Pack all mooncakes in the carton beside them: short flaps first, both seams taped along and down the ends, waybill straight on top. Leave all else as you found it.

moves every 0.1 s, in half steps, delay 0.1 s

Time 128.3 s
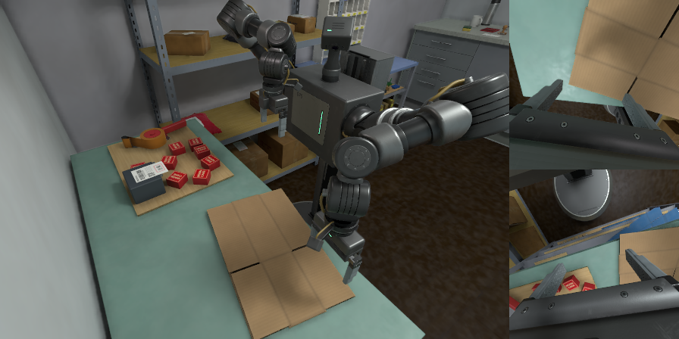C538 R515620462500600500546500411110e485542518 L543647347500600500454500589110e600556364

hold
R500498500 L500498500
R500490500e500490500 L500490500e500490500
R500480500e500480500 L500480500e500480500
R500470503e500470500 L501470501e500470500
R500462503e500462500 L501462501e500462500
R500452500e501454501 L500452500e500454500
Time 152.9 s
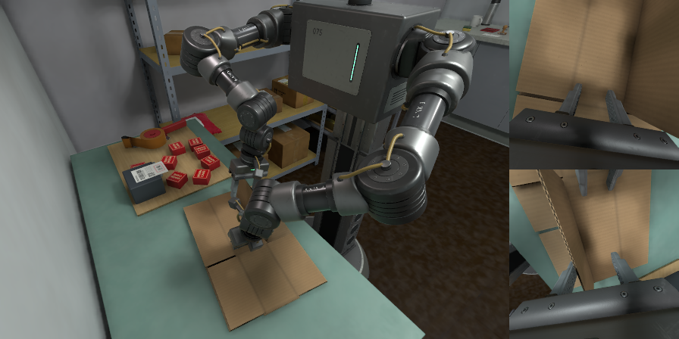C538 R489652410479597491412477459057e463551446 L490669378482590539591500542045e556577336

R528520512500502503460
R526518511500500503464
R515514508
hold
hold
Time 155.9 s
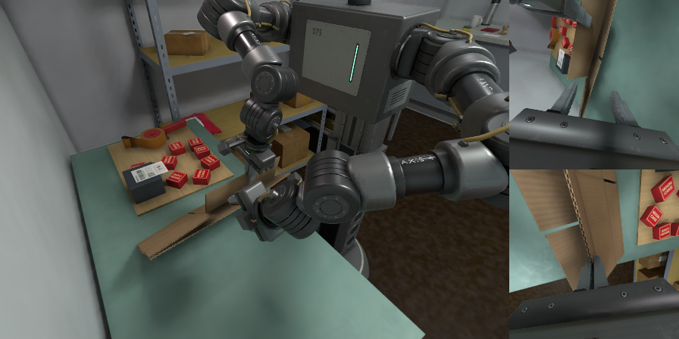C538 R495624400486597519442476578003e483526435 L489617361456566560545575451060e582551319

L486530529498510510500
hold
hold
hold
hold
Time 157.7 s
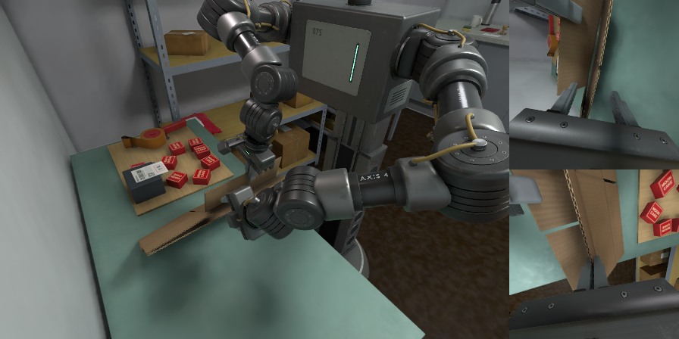C538 R495624400486597519443476579003e482526435 L482629372456564562537576448060e572561323

L491514517500500500460
L498506507500500500460
L500500500500500500471
hold
hold
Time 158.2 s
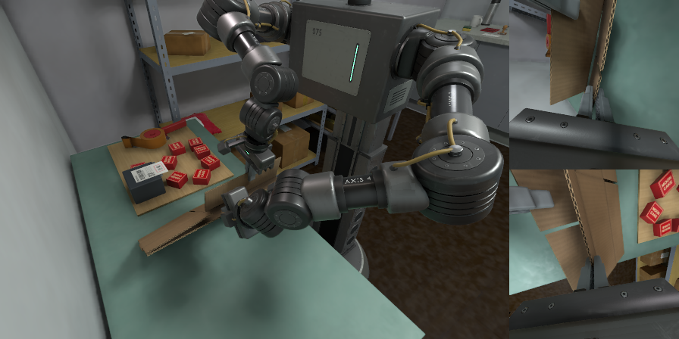C538 R495624400486597519444476579003e482526435 L479633375456564563538576448003e569564325

hold
hold
R489456494493502495500 L514474471492502497500
R478416488485504489500 L531450445485504492500
R458396493479506486500 L544432435481506488500
R447410508477508483500 L553436454479508486500
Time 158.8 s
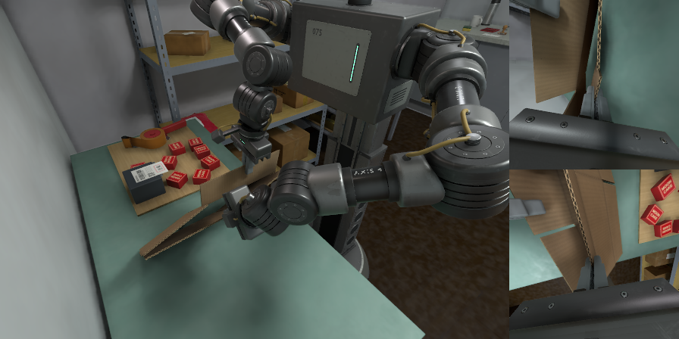C538 R493614398491599512443485581003e479521439 L482627368459570559540572443003e571558323

R428432523472510482500 L558440471478510485500
R414452530468512480500e394482627 L563444488478512485500e521422494
R402476533467512479500 L568450508479514486500e520426498
R400494527464512479500 L571456524481514485500
R403518513461512479500 L570462544478514485500
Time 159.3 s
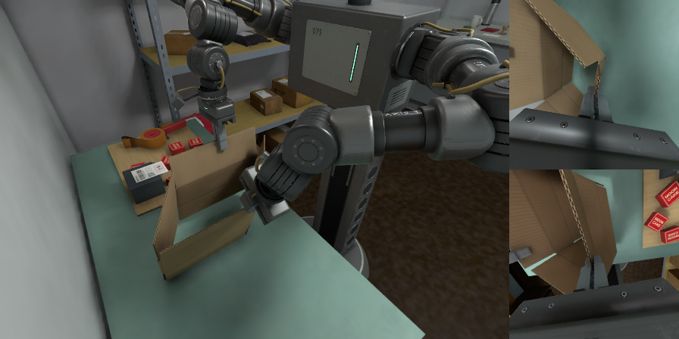C538 R475600404508599489447513584003e456512465 L497614362472586543546551428004e576539321

R404534499460514480500 L568470557478516485500
R414540484465514483500 L560478568481514488500
R425538474471512486500 L549486574483512491500
R442528464479508492500 L535492576488508492500
R458520463487504495500 L525496572492506497500
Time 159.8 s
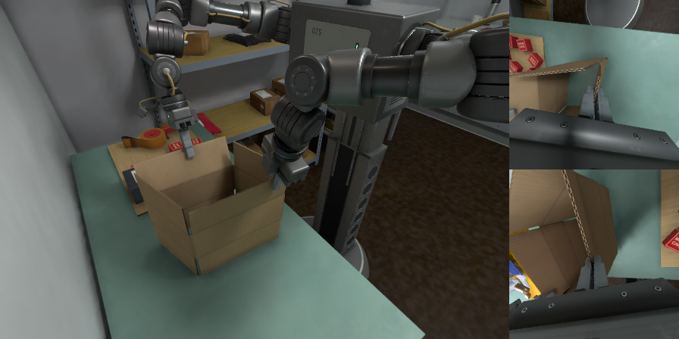C538 R454608402520591464457542580003e440528488 L511609376487596525546528416005e572526325

R476510474 L515498549
L506498524501502501500e491490508
R499502499 Le504496499
hold
hold
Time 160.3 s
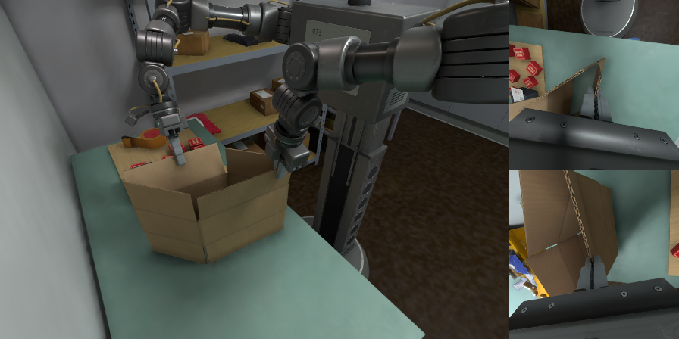C538 R450610398522589461459545579003e440532487 L514609384490597522546524414003e565523329

hold
hold
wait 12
R503502503 L496498498501502504500
R519502526497502503500 L477498478494502500500
R538504552496502501500e486498556 L457498456487502495500
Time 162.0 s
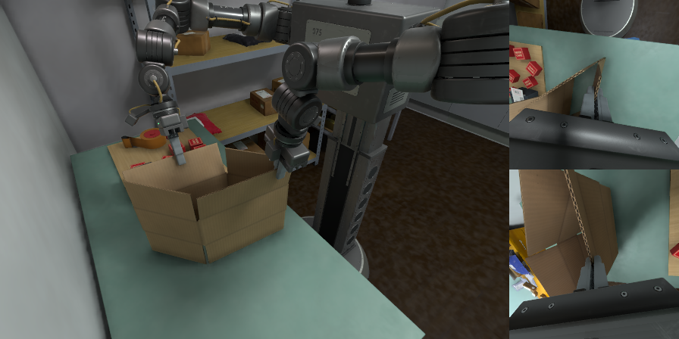C538 R450610399522589461459545579003e440532487 L514609383490597521545524414003e565523329

R547504563 L444498451485500495500
R547506554493500498500 L446500462486500497500
R541508536 L456506476486500497500
R535510520497500497540 L467508484487502495540
R522508509499500499540 L479508492492502497540
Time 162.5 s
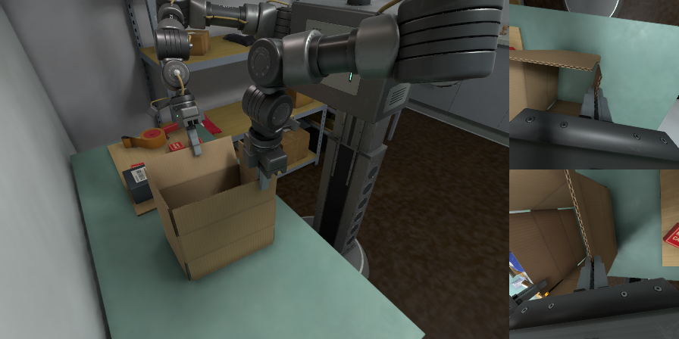C538 R459611411521588458459547578003e437532499 L502610373497600507546508412003e555520336

R513508505499500499540 L490504498497500500540
R503502500500500500536 L499502499500500500540
L501502499501500501540
L501502499501500501540
R500500500 L501500499500500500528
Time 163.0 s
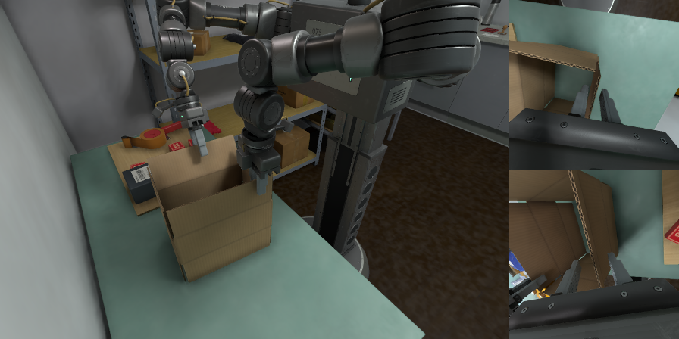C538 R461612412521588458459547578050e437533500 L501610373498600505546505411030e551520339

L501500499500500500500
R500500503 L500500500
hold
hold
hold
R492468515 L500460497
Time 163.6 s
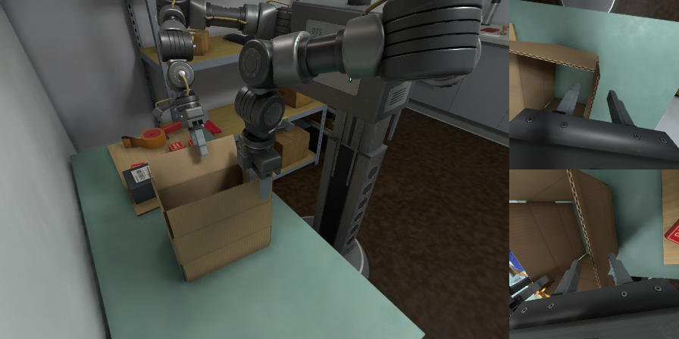C538 R461612412521588458459547578050e437533500 L501611373498600505546505411051e551520339

R485436528501502499540 L503424500499500501529
R478426520504516496540 L509418527494500505500e516438518
R480444499509532492540 L516446564491500508500e499452525
R476468459516556488540 L519478594488500514500e474464543
R473488430523574484532 L517502607485500516500
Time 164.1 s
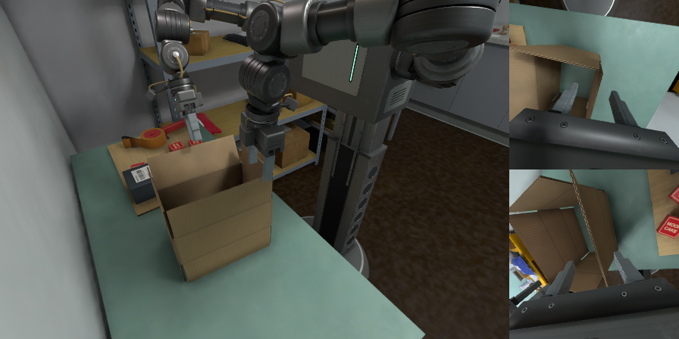C538 R457600415519589459469545584078e437526504 L502597378495600502546504411066e553510342

R471500412529586481500 L516514600487500515500
R472500414529590481500e539486374 L515512581490500512500
R475500417528590483500e550486372 L512506557494498508500
R476498418527588486500e562496367 L508502536497500506500
R479498424526582484500e570504370 L505502517498500504500
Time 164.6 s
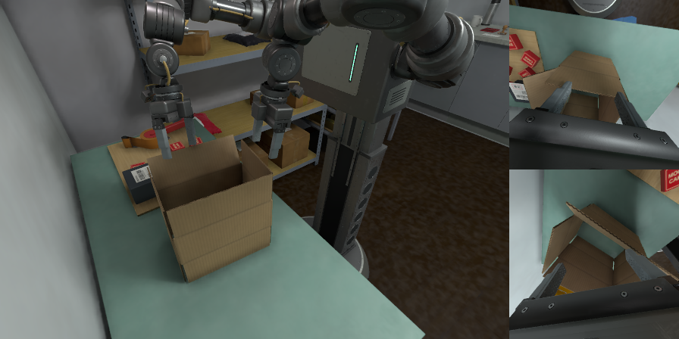C538 R451599396508595471539524589110e445522478 L505599400483598491546500411080e542506356

R482500430525574485500e582508373
R484502441519562488500e582508389
R488500454514548492500e582508406
R490498471510534496500e565508432
R494496484506520497500e544508457
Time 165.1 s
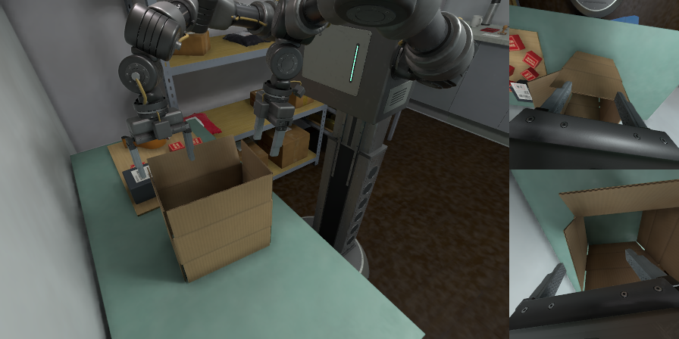C538 R447599379507599486586501552110e468525446 L506599401481598490546500411080e540505358

R496498493501510499500
R497500497
hold
hold
hold
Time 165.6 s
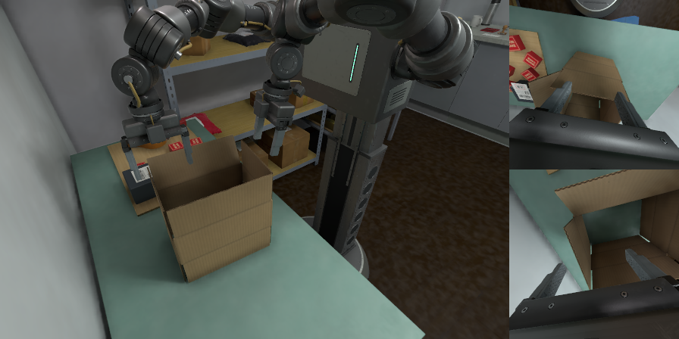C538 R446599378507599487589500546110e471525443 L506599402481598490546500411080e540505358

R500518503500498500500 L495524507500498500500
R500536506500496500500 L488550511500496500500
R502548509500496500500 L484570509
R508542509 L480566499500498500500
R518526511 L478542491
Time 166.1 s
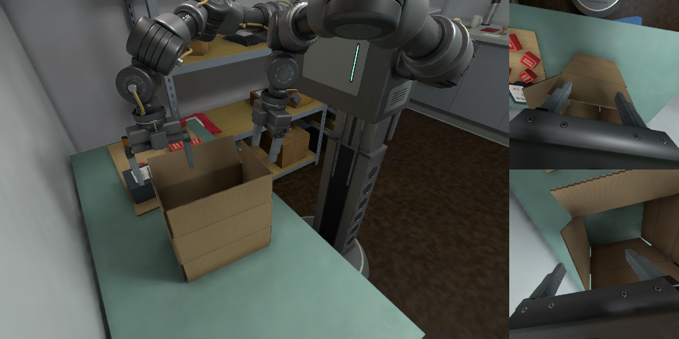C538 R446604379507599488588500548110e468528444 L504607403482598490548500412080e536512360

R529508514 L474514483498500504500
R536500518 L472500482495500510500
R537500520 L471502483492500515500
R537508520 L468510486491500517500
R533512518 L467514484491498517500
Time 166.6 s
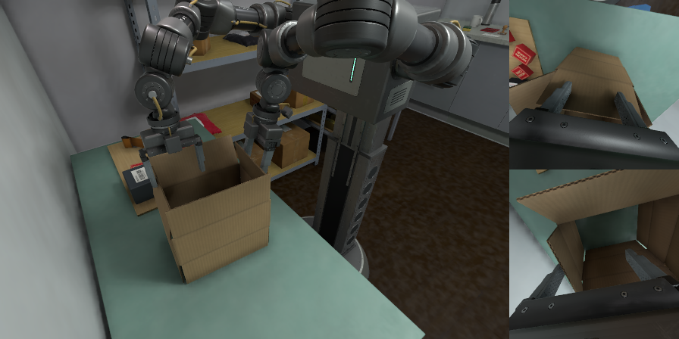C538 R453608383506599487588501548110e461528452 L497613399475596487547500412080e533518359

R532516517 L467520482489498518500
R528516515 L470526482491498519500e484518515
R525516512 L474530483489500521500
R522518512 L476532486489498518500
R524520511 L482532489491498514500
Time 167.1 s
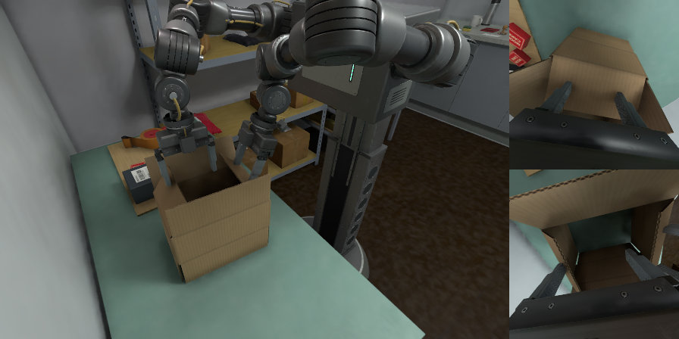C538 R459611386506599487588501548110e457529455 L490617396463591480547501412080e530521361

R521524511 L488528492494498508500
R521528511 L493522495
R519532509 L496520496
R519536509 L497516497
R515538508 L497512497
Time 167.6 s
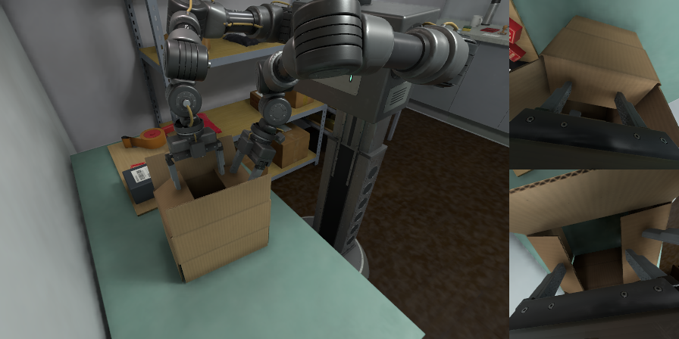C538 R463617388506599487588501548110e455533457 L488623395456587477548500412080e527527363

R514536506 L500510497
R508532503
R506526503
R503522503 L504496499
R501514501 L525454504503500494500
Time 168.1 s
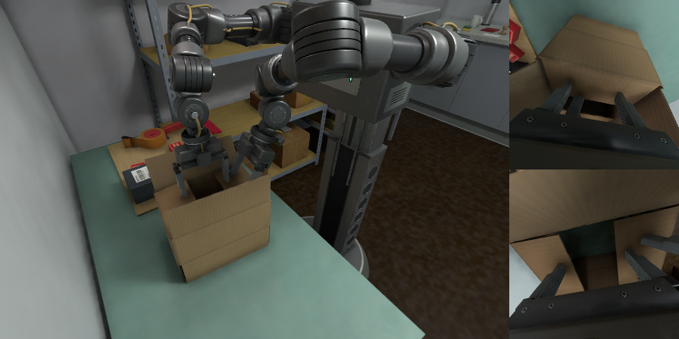C538 R466624389506599487588501548110e454538457 L488624395456587477548500412080e527528363

L546406509508498488500e539404492
L558378509511496485500e560364497
L556382505513492485500e574372486
L537414487523480490500e578424452
R500506500 L513448467534468496500e577488415
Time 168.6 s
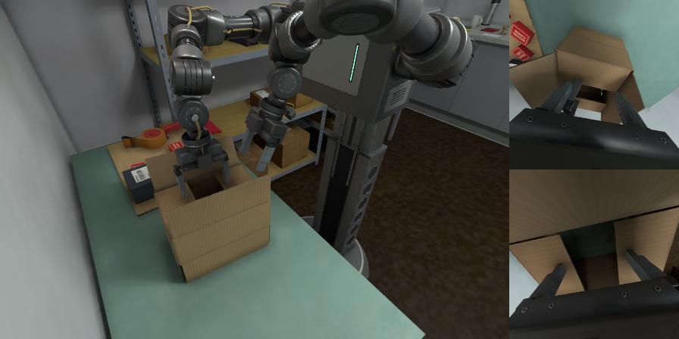C538 R466625390506599487588501548110e454539457 L497604396464591481550502413080e537506362

L494476446542456502500e576528394
L484488438545450505500
L483494437545446507500
L480492440545444507500
L477494442544446503500
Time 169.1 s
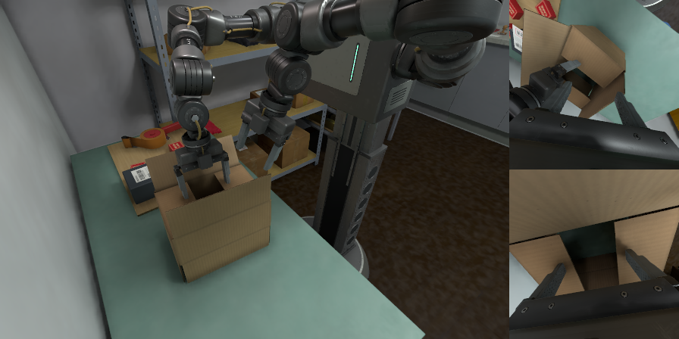C538 R466625390507599488588500548110e454539457 L497597384466594500576528442080e556510340

L474496445541448497500
L471502451540446487500
L468506459538446479500
L465510465537448472500
L465508467535450470500
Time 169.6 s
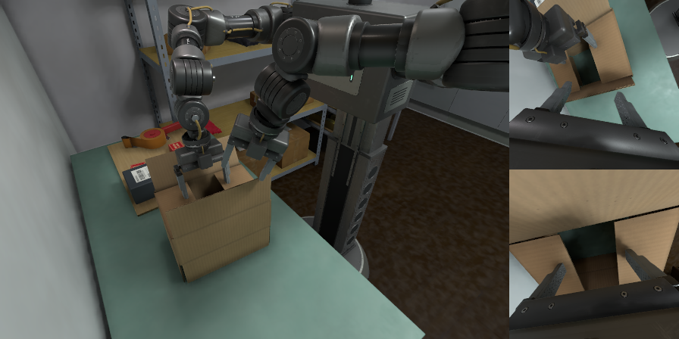C538 R466625390506599487588500548110e454539457 L491596371466593517594535495080e567520329

L466508469534452472500
L470506470531456474500
L474506475525464480500
L480504481520472484500
L486502488515482489500
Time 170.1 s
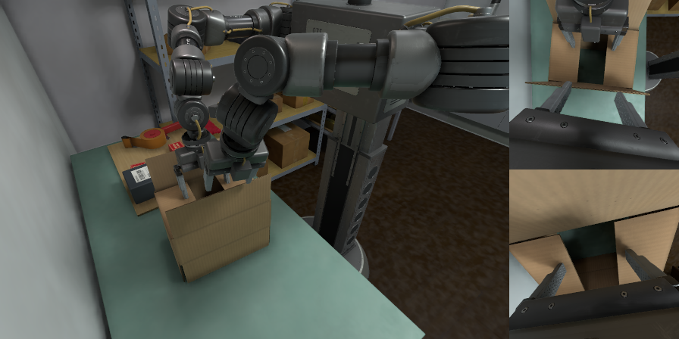C538 R466625390507599487588500548110e454539457 L484598363478592533592508539080e560526331

L490502493507488493500e491502505
L496502498503494497500e496496504
L497500500
hold
hold
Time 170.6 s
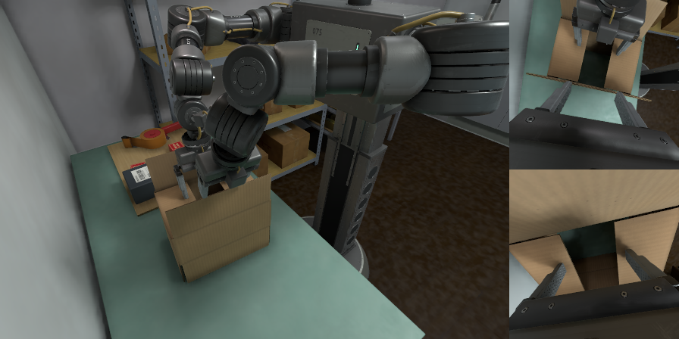C538 R466625390507599487588500548110e454539457 L481598362480591537588500548080e558527332

L497520503500502500500
L493538510
L485536522500502500500
L477516534
L474516543
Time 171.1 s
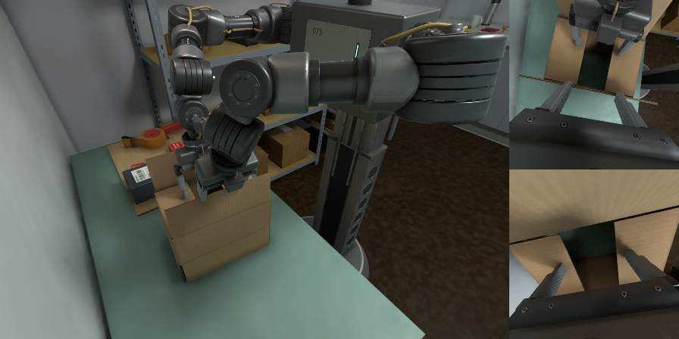C538 R466625390506599487588501548110e454539457 L480603364480590538588500547080e556530332

L474522546
L476526541
L476532539
L479538536
L480542532
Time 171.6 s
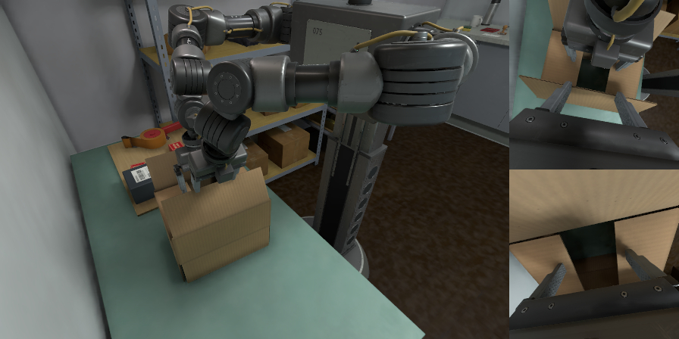C538 R466625390506599487588501548110e454539457 L474607375480590538588500547080e549533336

L487550518
L494554505
L503556489
L509552478
L511542474
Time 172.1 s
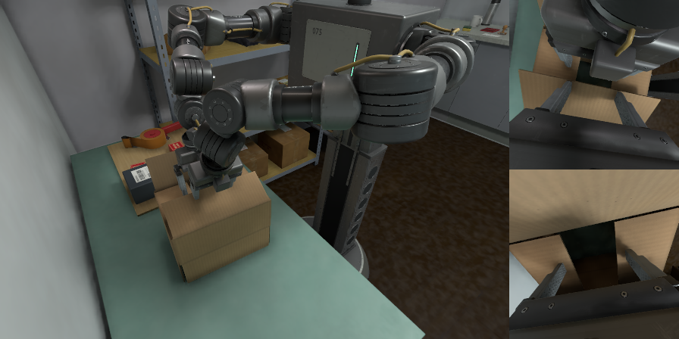C538 R466625390507599487588500548110e454539457 L472617378480590538588500547080e546540338

L511538476e507510493
L506534483e503506497
L505528490e501510499
L502520493
hold
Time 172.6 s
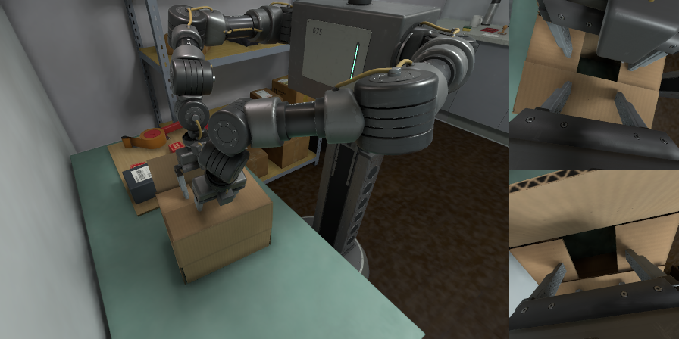C538 R467625390507599487588500548110e454539457 L474624376480590538588500547080e547543337

L503508492
hold
hold
R497450500499502499470e500462508
R499398501494502497500e495430524
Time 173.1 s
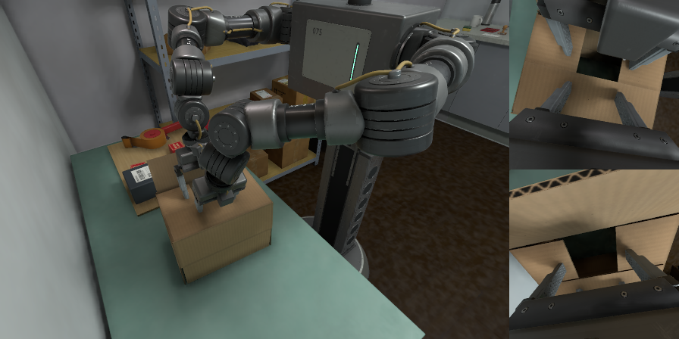C538 R466625390507599487588500548110e454539457 L474624375480590538588500547080e547544337

R498366504490502495500
R494380517489502494500
R473422544485502492500
R452468574479502489500
R435500601475502485500
